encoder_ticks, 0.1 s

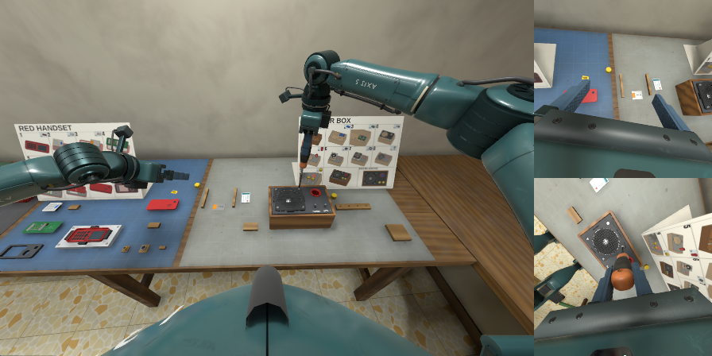R joints 99 21 -93 67 -82 93 -26, 566 -118 271, 0 1 -100, 95 -31 0, 31. L joints 84 77 -93 120 -122 46 42, 509 297 217, 68 -19 -71, -25 -97 3, 110. Torso joints 438. Base. Head 0 43. Camera 112 0 570, 73 0 -68, 0 -100 0
3173,2288,995,2811,1111,3107,1750,31,3005,2925,995,3414,656,2568,2527,110,438,0,0,2048,2049,2538

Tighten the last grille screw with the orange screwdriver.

3165,2289,992,2813,1107,3100,1751,22,3005,2924,995,3413,656,2568,2527,110,438,0,0,2048,2049,2537
